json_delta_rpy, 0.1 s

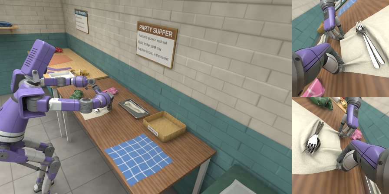R 656 -85 16, 11 -1 -99, 34 94 3, 6, tips 14 33 125, 21 54 126, 4 56 126, -12 55 122. L 660 79 16, 11 0 -99, -33 94 -4, 5, tips 14 -34 125, 21 -52 126, 4 -56 125, -12 -56 122. Base. Camera -12 -1414 937, 57 68 -46, 79 -61 7

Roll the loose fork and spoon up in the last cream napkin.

{"right": {"position": {"x": 0.2, "y": 0.7, "z": -0.1}, "grip": 0.00, "thumb": {"thumb_x": 0.2, "thumb_y": 1.3, "thumb_z": 0.2}, "index": {"index_x": 0.0, "index_y": -2.1, "index_z": -0.5}, "middle": {"middle_x": 0.0, "middle_y": -1.6, "middle_z": 0.0}, "ring": {"ring_x": 0.0, "ring_y": -2.0, "ring_z": 0.0}}, "left": {"position": {"x": 0.2, "y": -1.1, "z": -0.1}, "grip": 0.00, "thumb": {"thumb_x": 0.0, "thumb_y": -1.7, "thumb_z": -0.1}, "index": {"index_x": 0.0, "index_y": 1.1, "index_z": -0.1}, "middle": {"middle_x": 0.0, "middle_y": 1.6, "middle_z": 0.0}, "ring": {"ring_x": 0.0, "ring_y": 2.1, "ring_z": 0.0}}}
